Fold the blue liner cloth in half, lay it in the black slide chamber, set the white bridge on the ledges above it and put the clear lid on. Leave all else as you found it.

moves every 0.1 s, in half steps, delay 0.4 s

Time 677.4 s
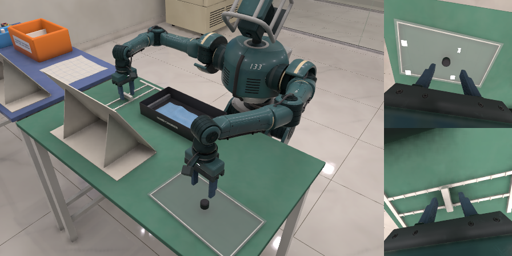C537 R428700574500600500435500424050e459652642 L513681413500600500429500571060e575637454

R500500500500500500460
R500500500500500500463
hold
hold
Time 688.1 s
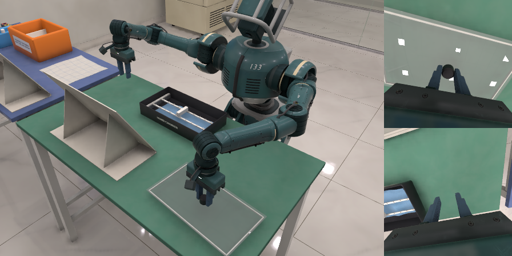C537 R428673576500600500424500565036e456649638 L514692414500600500427500569029e579643451

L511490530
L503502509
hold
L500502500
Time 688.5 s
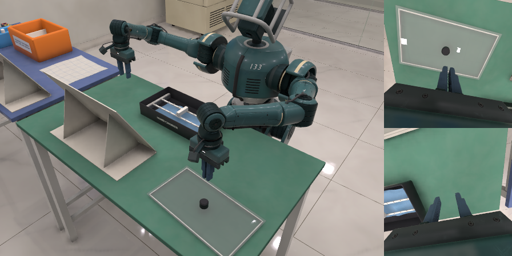C537 R428673576500600500424500565036e456649638 L517675422500600499428500569000e583634451

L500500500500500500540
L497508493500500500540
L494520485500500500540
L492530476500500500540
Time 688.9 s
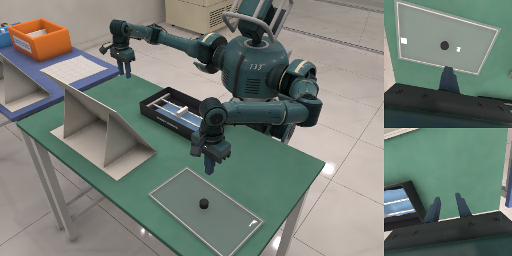C537 R428673576500600500424500565036e456649638 L517675425500600500428500569000e586633450

L490534474500500500540
L490536474500500500532
L490536474
L492538476
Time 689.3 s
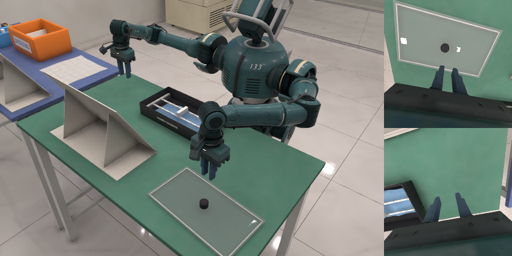C537 R428673576500600500424500565036e456649638 L517678422500600500428500569024e585634450

L491540480
L494542487
L497540493
L499534496
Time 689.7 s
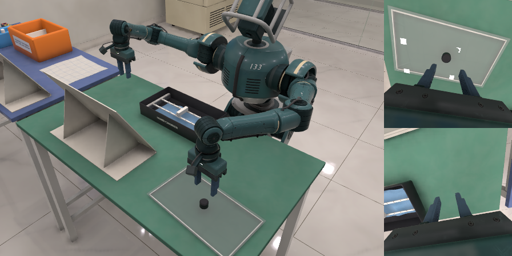C537 R428673576500600500424500565036e456649638 L515685417500600500427500569055e581638450

L500530498
L500526500
L500520500
hold
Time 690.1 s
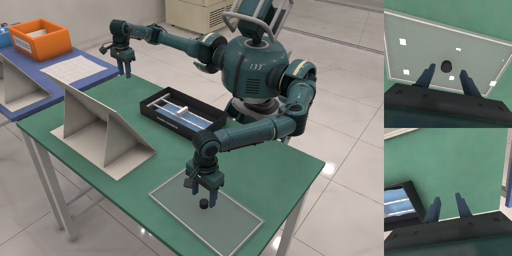C537 R428673576500600500424500565036e456649638 L514694414500600500427500569060e579643451

L500504500
hold
hold
hold
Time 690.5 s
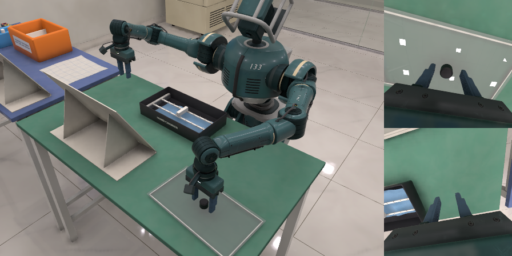C537 R428673576500600500424500565036e456649638 L514699414500600500427500569060e579646450

L500500500500500500460
L500500500500500500460
L500500500500500500460
L500500500500500500460
L500500500500500500463
hold
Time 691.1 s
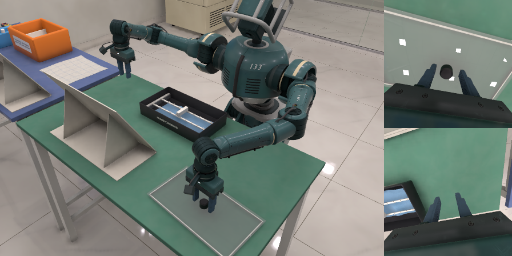C537 R428673576500600500424500565036e456649638 L514700414500600500427500569051e579646450

hold
hold
L498490502
L498466502
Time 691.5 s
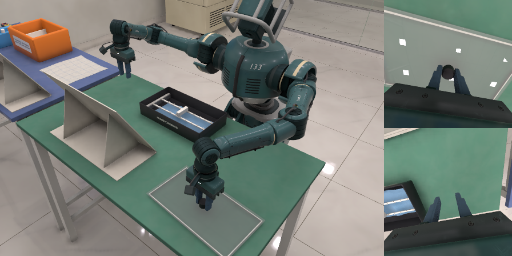C537 R428673576500600500424500565036e456649638 L514700414500600500427500569028e579646450

L500434500
L502408502
L506402513
L514414539
L521438566
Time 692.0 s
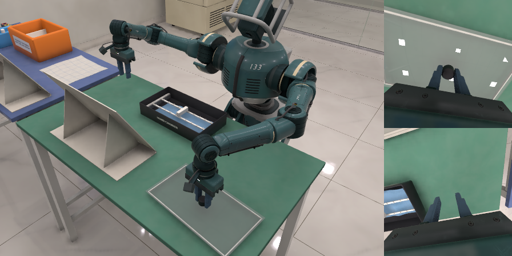C537 R428673576500600500424500565036e456649638 L513697414500600500427500569028e578645451

L528470586
L532492599
L531502603
L525502602
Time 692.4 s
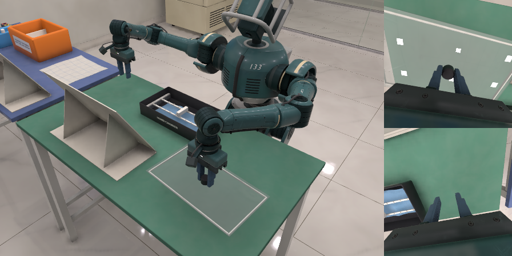C537 R428673576500600500424500565036e456649638 L515676420500600499427500569028e581635451

L519502603502500500500e525490498
L511502605e510488502
L502502606e491490505
L490502606502500500500e474488508
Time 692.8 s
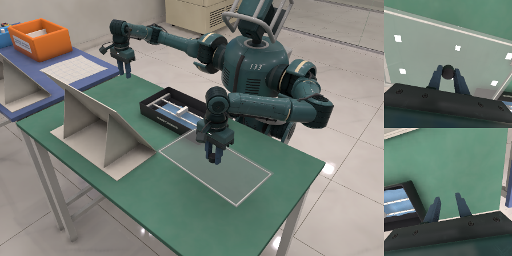C537 R428673576500600500424500565036e456649638 L521674438500600499427501569028e593633448

L480502604502498500500
L472500603
L465500600
L461500599500498500500
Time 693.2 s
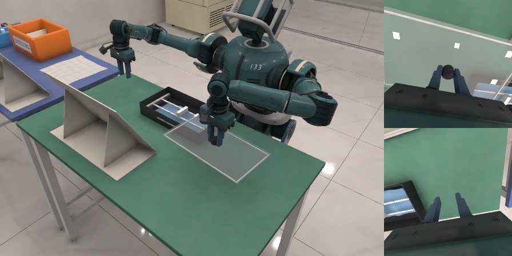C537 R428673576500600500424500565036e456649638 L523675461500600499427500569028e596631448

L459500597
L459500597502498500500
L460500595
L460500595
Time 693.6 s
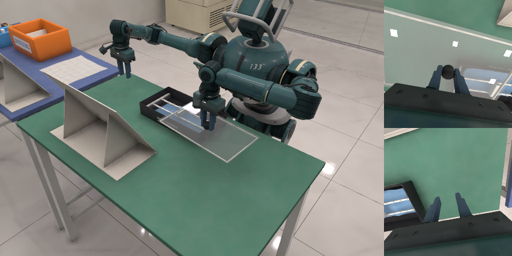C537 R428673576500600500424500565036e456649638 L517675485500600499426500568028e585628452

L459500597500498502500
L459500597
L460500595
L463500587502498500500
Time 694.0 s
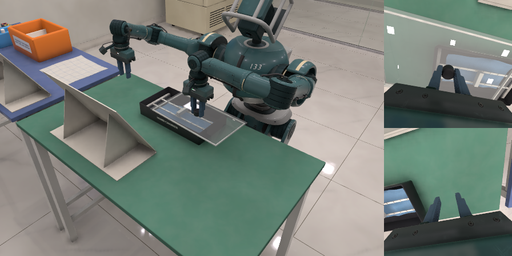C537 R428673576500600500424500565036e456649638 L508676506500600500425500566028e569626461

L469500574
L479500553
L490498525
hold
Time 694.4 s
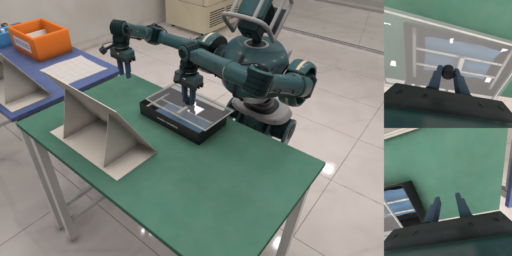C537 R428673576500600500424500565036e456649638 L499676527500600499424501565028e554624475

L500498500
hold
hold
hold
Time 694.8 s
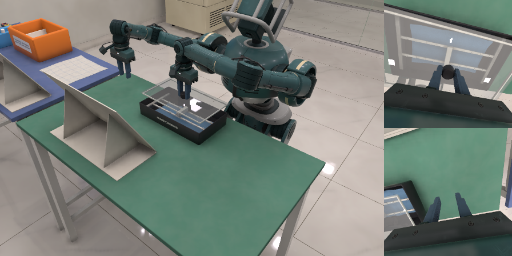C537 R428673576500600500424500565036e456649638 L495676537500600500424500565028e547623484

hold
L497506491498498500500
L492516485
L493522483500498500500
L494524487500498500500
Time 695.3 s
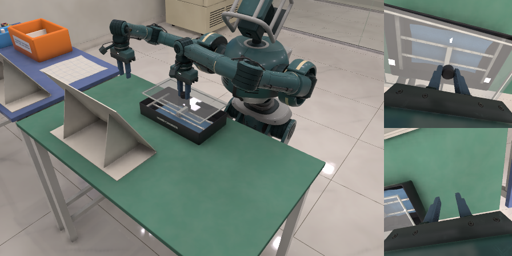C537 R428673576500600500424500565036e456649638 L495676537500600500424500565028e547623484

L497522493
L500520500
L500518500
L500514500
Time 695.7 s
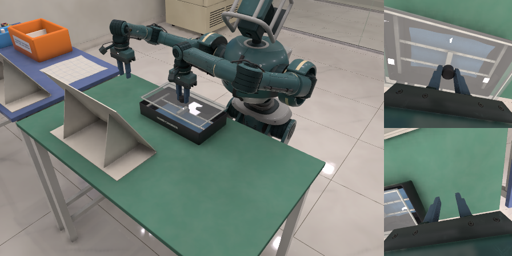C537 R428673576500600500424500565036e456649638 L494679534500600500423500564028e547625483

hold
hold
hold
L500500500500500500523
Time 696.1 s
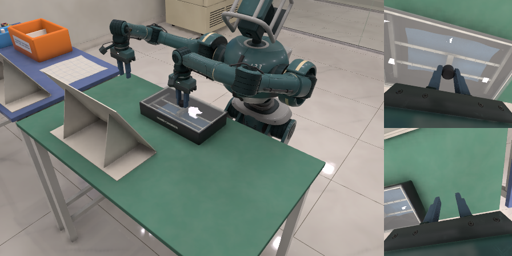C537 R428673576500600500424500565036e456649638 L493684533500600499423501563028e546627482

hold
hold
hold
hold
hold
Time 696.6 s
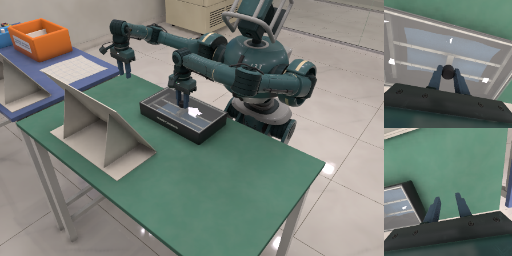C537 R428673576500600500424500565036e456649638 L493685533500600499423501563029e546628482

L500496500
L500478500
L502454500
L507430497498498500500
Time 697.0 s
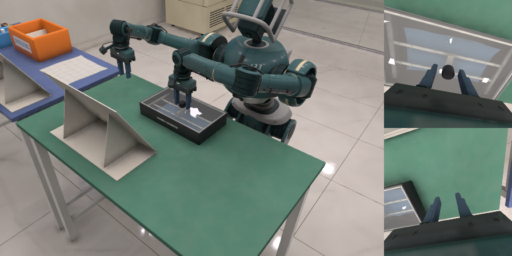C537 R428673576500600500424500565036e456649638 L493685533500600499423501563051e546628482

L513416496
L523410494
L534414492
L540424493
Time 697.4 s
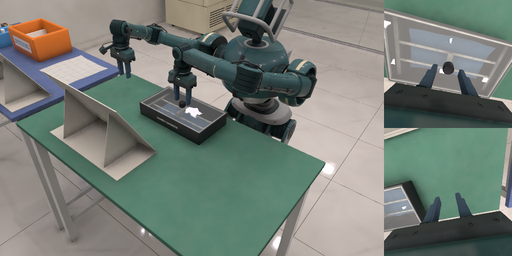C537 R428673576500600500424500565036e456649638 L494678533500600499423501563051e547625483

L540438493
L525464494
L509488497
hold
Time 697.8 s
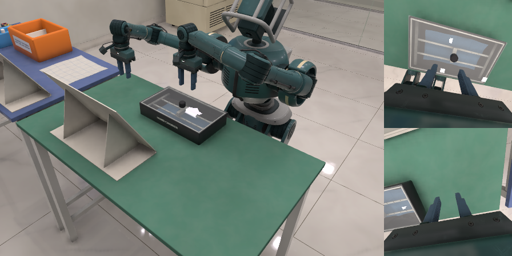C537 R428673576500600500424500565036e456649638 L498661532500600499422501563051e552616482

hold
hold
hold
hold
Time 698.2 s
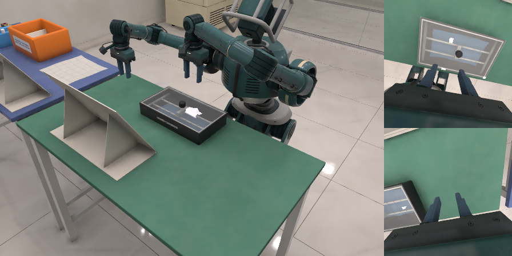C537 R428673576500600500424500565036e456649638 L504652531500600499422501563051e556612481

hold
hold
hold
hold
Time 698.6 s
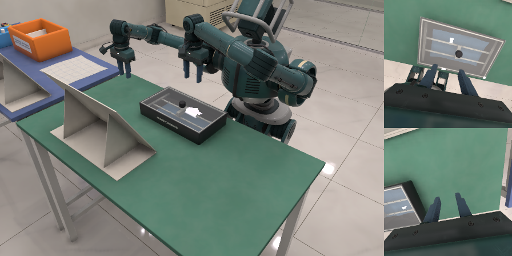C537 R428673576500600500424500565036e456649638 L504653531500600499422501563051e556612481

hold
hold
hold
hold
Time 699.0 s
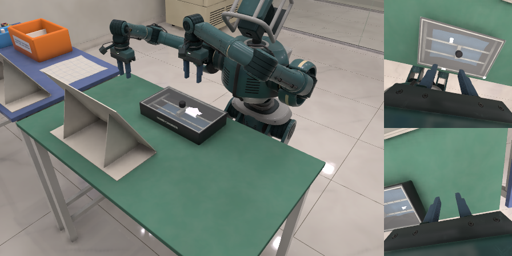C537 R428673576500600500424500565036e456649638 L504653531500600499422501563051e556612481

done
